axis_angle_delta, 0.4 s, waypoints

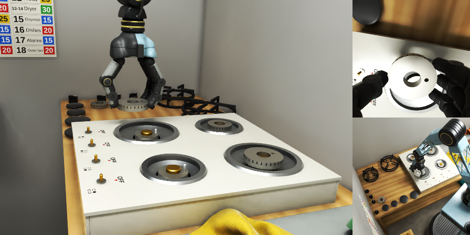R 578 32 135, 0 1 -100, 97 -23 0, 80, tips 0 -51 176, 30 44 178, 0 53 178, -30 43 178. Camera 110 -737 365, 60 74 -30, 78 -62 4

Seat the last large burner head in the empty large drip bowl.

position: -0.1 -6.5 -2.9; rotation: -0.09 0.03 -1.00 6.7; gripper: 6.6; thumb: 0.0 1.4 -0.2; index: 0.0 -0.5 -0.1; middle: 0.0 -1.3 -0.1; ring: 0.0 -0.6 -0.1
